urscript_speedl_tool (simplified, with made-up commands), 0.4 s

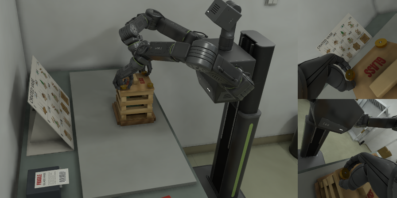R 13 735 1422, 0 100 -1, 73 -1 -68, 32, tips 12 17 105, 20 61 105, 6 62 106, -8 33 55, -18 32 50. L -74 735 1274, 0 100 0, 99 0 14, 32, tips 13 -17 104, 20 -61 105, 6 -62 105, -8 -34 56, -18 -33 50. Base. Camera 1788, 3 53 85, 100 -5 0

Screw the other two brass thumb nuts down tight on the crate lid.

right: speedl(in_tool([0.000, 0.000, 0.000, 0.00, 0.00, 0.00]), a=5)
right: rq_move(152)
right: set_thumb([0.000, 0.000, 0.000])
right: set_index([0.000, 0.000, 0.000])
right: set_middle([0.000, 0.000, 0.000])
right: set_ring([0.000, 0.000, 0.000])
right: set_little([0.000, 0.000, 0.000])
left: speedl(in_tool([0.000, 0.001, -0.005, 0.01, -0.01, -1.04]), a=5)
left: rq_move(155)
left: set_thumb([0.000, 0.000, 0.000])
left: set_index([0.000, 0.000, 0.000])
left: set_middle([0.000, 0.000, 0.000])
left: set_ring([0.000, 0.000, 0.000])
left: set_little([0.000, 0.000, 0.000])
set_base([0.000, 0.000, 0.000])
